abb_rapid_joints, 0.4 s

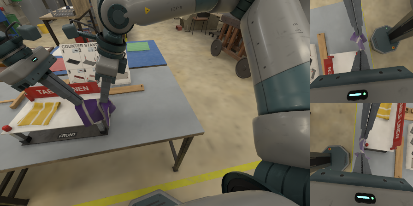R joints 120 24 -97 118 -68 61 12, 473 48 269, 7 36 -93, 98 -18 1, 2. L joints 102 47 -77 117 -63 85 -26, 489 135 269, -6 -37 -93, -99 17 0, 2. Torso joints 648. Base. Camera 132 -24 555, 66 -22 -72, -31 -95 0
T_ROB_R: MoveAbsJ [120.0,23.7,-97.3,117.7,-68.2,61.1,12.0], vmax, fine, tool0;
T_ROB_R: g_MoveTo 2.2;
T_ROB_L: MoveAbsJ [101.8,47.0,-77.4,117.2,-63.3,84.6,-25.7], vmax, fine, tool0;
T_ROB_L: g_MoveTo 2.4;
Set_torso [648.1];
Set_base [0.0,0.0,0.0];

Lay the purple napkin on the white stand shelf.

T_ROB_R: MoveAbsJ [120.7,9.3,-97.8,115.3,-72.5,55.6,24.4], vmax, fine, tool0;
T_ROB_R: g_MoveTo 0.0;
T_ROB_L: MoveAbsJ [99.2,62.5,-75.8,123.5,-60.7,87.9,-34.8], vmax, fine, tool0;
T_ROB_L: g_MoveTo 0.0;
